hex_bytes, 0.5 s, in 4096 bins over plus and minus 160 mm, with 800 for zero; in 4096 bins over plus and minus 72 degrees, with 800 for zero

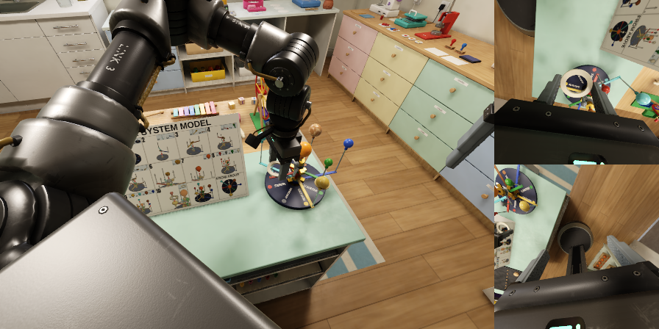R 327 211 167, 0 100 0, 81 0 -59, 110. L 83 453 397, -1 100 -1, -30 0 95, 57. Base. Head 36 48. Camera 682, 0 74 67, 100 0 0

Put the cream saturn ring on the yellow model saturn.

8008008008008008000002EB5AF85280080080094C800800800800800
